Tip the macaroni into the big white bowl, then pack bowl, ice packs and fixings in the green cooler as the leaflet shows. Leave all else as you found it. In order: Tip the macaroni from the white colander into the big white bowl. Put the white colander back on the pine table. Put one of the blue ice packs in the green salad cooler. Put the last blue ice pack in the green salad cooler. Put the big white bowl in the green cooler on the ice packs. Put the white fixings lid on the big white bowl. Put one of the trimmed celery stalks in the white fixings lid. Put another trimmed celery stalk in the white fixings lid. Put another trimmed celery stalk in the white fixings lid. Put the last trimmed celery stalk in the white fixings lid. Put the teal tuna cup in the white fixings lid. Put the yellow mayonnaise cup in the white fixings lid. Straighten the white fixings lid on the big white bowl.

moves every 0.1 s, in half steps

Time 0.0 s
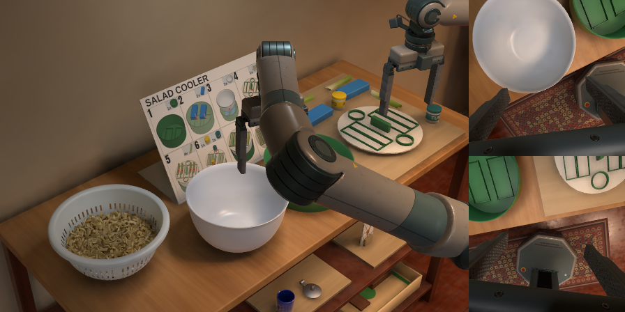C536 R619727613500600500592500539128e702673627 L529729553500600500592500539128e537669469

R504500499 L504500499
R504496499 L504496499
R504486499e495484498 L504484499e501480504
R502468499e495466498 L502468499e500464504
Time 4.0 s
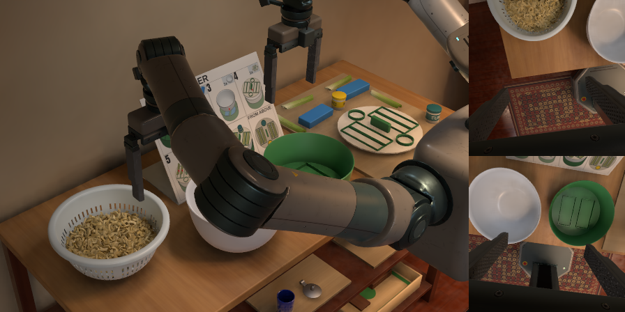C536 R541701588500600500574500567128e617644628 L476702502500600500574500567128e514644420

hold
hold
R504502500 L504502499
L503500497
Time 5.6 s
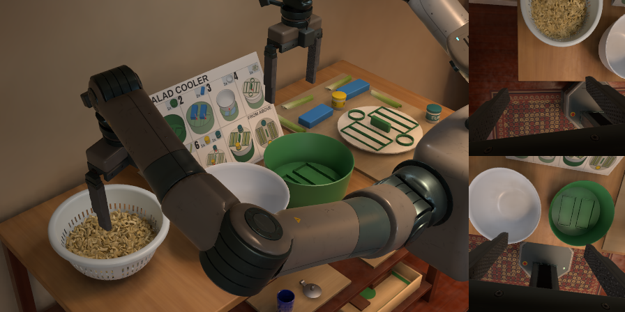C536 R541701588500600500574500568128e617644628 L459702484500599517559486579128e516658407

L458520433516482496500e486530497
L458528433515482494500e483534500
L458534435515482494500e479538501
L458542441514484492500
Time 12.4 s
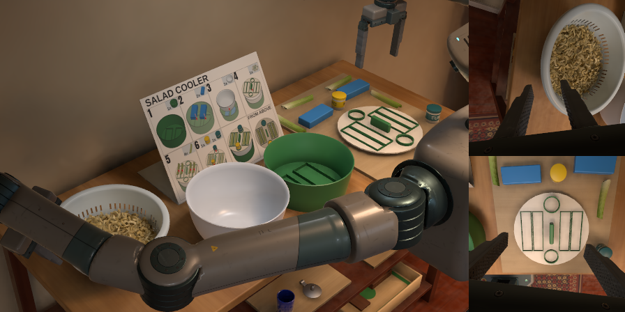C536 R614731686500600499583500556128e698679659 L418751506521588542541453578046e484704439

R557522571
R546518553
R529512532
hold
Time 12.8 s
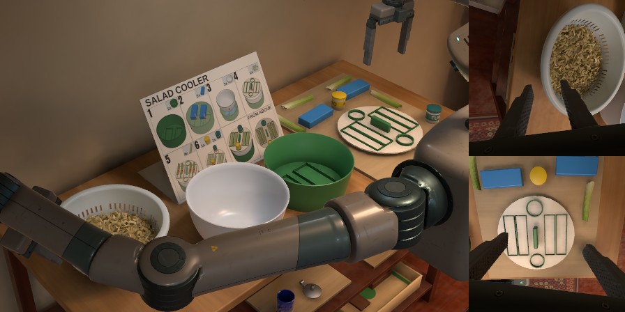C536 R621734695500600500584500554128e702682659 L418751506521588542541453578046e484704439

hold
hold
hold
R501500497 L507516508
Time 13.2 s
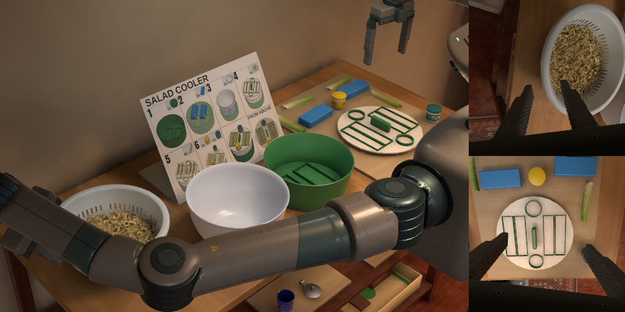C536 R621734695500600500584500554128e702682659 L418751506521588542541453578046e484704439

L510534515
L514552525
L518562530
L520568531
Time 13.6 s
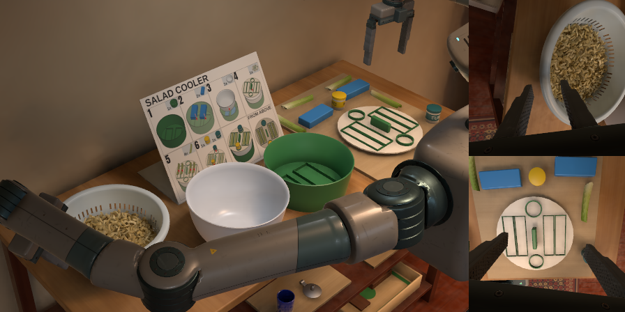C536 R621734695500600500584500554128e702682659 L420760510521588542541453578046e484706440

L520568531
L519566529e485526551
L519562527
L515552524
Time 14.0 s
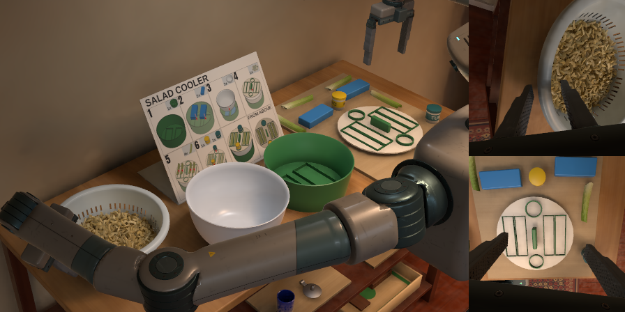C536 R621734695500600500584500554128e702682659 L423771516521588542541453578046e484710440

L513542517
L511526511
hold
hold
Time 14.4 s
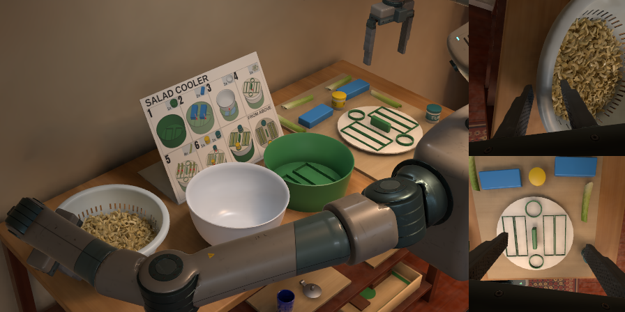C536 R621734695500600500584500554128e702682659 L424776518521588542541453578046e485712440

hold
L503500497500500500460
L503500497500500500460
L504500499500500500466
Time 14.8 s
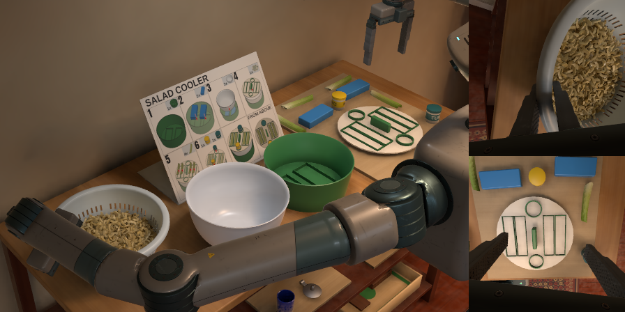C536 R621734695500600500584500554128e702682659 L424776517522588542540453579021e484712440

L504500499
L504498499
L504484499
L504466499
L504446499
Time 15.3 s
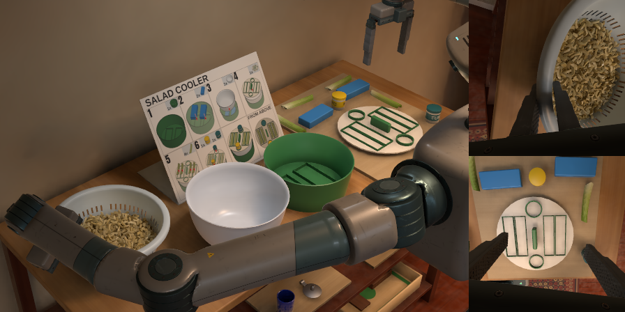C536 R621734695500600500584500554128e702682659 L424774517521589540541455579021e484711440

L503438497
L506434504
L508444503
L506458500
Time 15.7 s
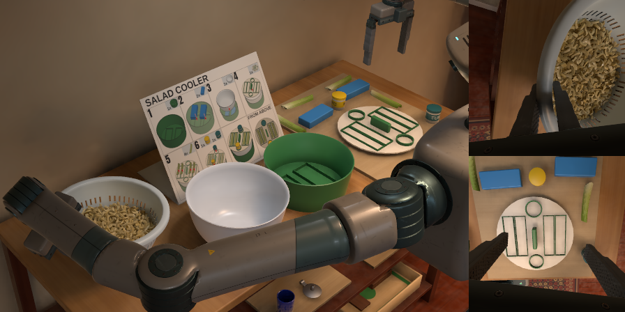C536 R621734695500600500584500554128e702682659 L424765517520590538542457580021e484708440

hold
hold
hold
L506490500511500496500
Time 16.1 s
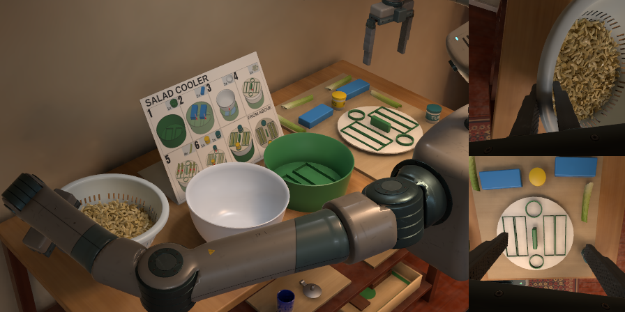C536 R621734695500600500584500554128e702682659 L423764517520590539541457580021e484708440

L506490500512500493500
L506490500512500493500
hold
L506492500509500496500
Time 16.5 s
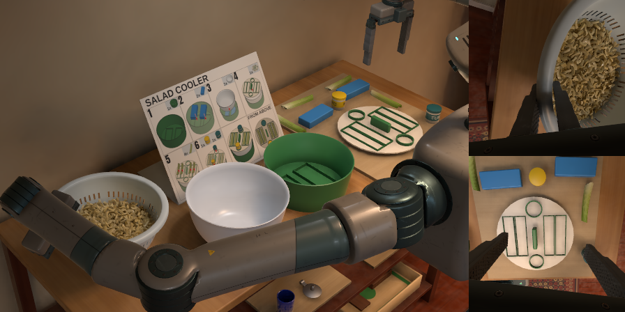C536 R621734695500600500584500554128e702682659 L423764517521589541541454579021e484708440

hold
L506490500511500496500
hold
hold
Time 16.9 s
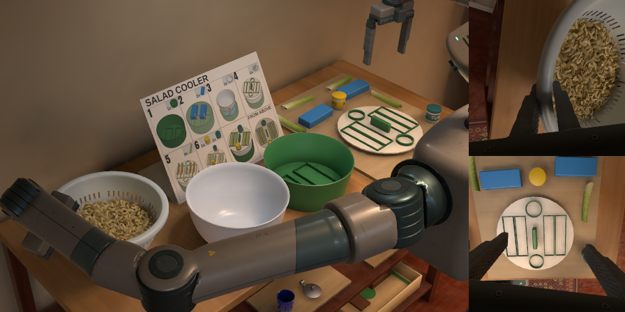C536 R621734695500600500584500554128e702682659 L423763517521588542541453578021e484708439

L503476497497500499500
L502458495486500503500
L504436499478504508500
L511422507475508512500
